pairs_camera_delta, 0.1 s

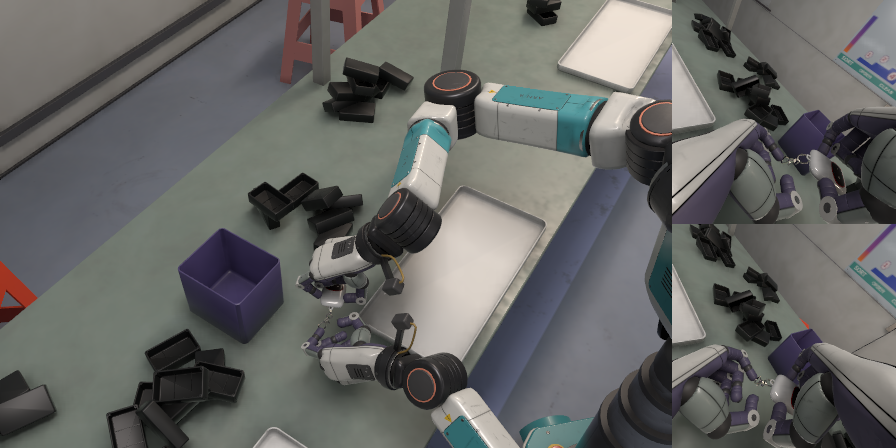R -4 123 1078, 0 67 74, -99 -12 11, 13, tips 17 25 104, 18 72 104, 7 33 70, -8 28 65, -16 31 57. L -10 165 1087, -26 -45 85, 91 -40 7, 7, tips 17 -29 104, 18 -67 105, 7 -36 86, -9 -32 79, -18 -32 70. Camera 1020, 0 -67 -74

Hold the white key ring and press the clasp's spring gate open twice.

R: position x=+0 y=+0 z=+0 grip=-12 thumb thumb_x=+0 thumb_y=+8 thumb_z=-2 index index_x=+1 index_y=-9 index_z=-3 middle middle_x=+0 middle_y=+0 middle_z=+0 ring ring_x=+0 ring_y=+0 ring_z=-1 little little_x=+1 little_y=+0 little_z=+1 | L: grip=+1 thumb thumb_x=+0 thumb_y=+1 thumb_z=+0 index index_x=+0 index_y=+0 index_z=+0 middle middle_x=+0 middle_y=+0 middle_z=+0 ring ring_x=+0 ring_y=+0 ring_z=-1 little little_x=+0 little_y=+0 little_z=+0
